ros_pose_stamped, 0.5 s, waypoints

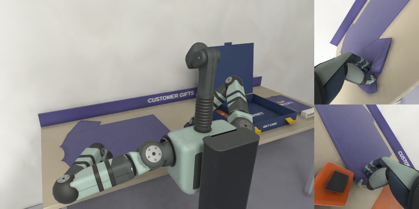R 474 -152 13, 1 2 -100, 94 33 1, 23, tips 13 21 105, 17 57 105, 3 57 105, -10 56 102. L 365 329 14, 0 0 -100, -100 0 0, 22, tips 12 -20 105, 18 -55 106, 3 -55 105, -10 -57 102. Base. Camera -603 490 813, 84 -38 -40, -42 -91 -1
right_pose: {position: {x: 0.4744, y: -0.1518, z: 0.0130}, orientation: {x: -0.578, y: -0.816, z: -0.009, w: 0.002}}
right_gripper: {position: 0.0235}
right_thumb: {thumb_x: 0.0128, thumb_y: 0.0212, thumb_z: 0.1046}
right_index: {index_x: 0.0174, index_y: 0.0574, index_z: 0.1051}
right_middle: {middle_x: 0.0034, middle_y: 0.0571, middle_z: 0.1047}
right_ring: {ring_x: -0.0104, ring_y: 0.0565, ring_z: 0.1023}
left_pose: {position: {x: 0.3654, y: 0.3293, z: 0.0142}, orientation: {x: 0.705, y: -0.709, z: 0.000, w: 0.003}}
left_gripper: {position: 0.0222}
left_thumb: {thumb_x: 0.0121, thumb_y: -0.0202, thumb_z: 0.1051}
left_index: {index_x: 0.0176, index_y: -0.0547, index_z: 0.1059}
left_middle: {middle_x: 0.0035, middle_y: -0.0553, middle_z: 0.1053}
left_ring: {ring_x: -0.0104, ring_y: -0.0570, ring_z: 0.1022}
base: {forward: 0.0000, left: 0.0000, turn_left: 0.000}

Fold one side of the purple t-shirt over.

right_pose: {position: {x: 0.4795, y: -0.1502, z: 0.0093}, orientation: {x: -0.577, y: -0.816, z: -0.005, w: 0.004}}
right_gripper: {position: 0.0092}
right_thumb: {thumb_x: 0.0129, thumb_y: 0.0294, thumb_z: 0.1046}
right_index: {index_x: 0.0174, index_y: 0.0499, index_z: 0.1060}
right_middle: {middle_x: 0.0034, middle_y: 0.0496, middle_z: 0.1056}
right_ring: {ring_x: -0.0104, ring_y: 0.0460, ring_z: 0.1024}
left_pose: {position: {x: 0.3718, y: 0.3296, z: 0.0120}, orientation: {x: 0.705, y: -0.709, z: -0.001, w: 0.003}}
left_gripper: {position: 0.0037}
left_thumb: {thumb_x: 0.0124, thumb_y: -0.0286, thumb_z: 0.1045}
left_index: {index_x: 0.0176, index_y: -0.0432, index_z: 0.1056}
left_middle: {middle_x: 0.0035, middle_y: -0.0456, middle_z: 0.1052}
left_ring: {ring_x: -0.0104, ring_y: -0.0475, ring_z: 0.1023}
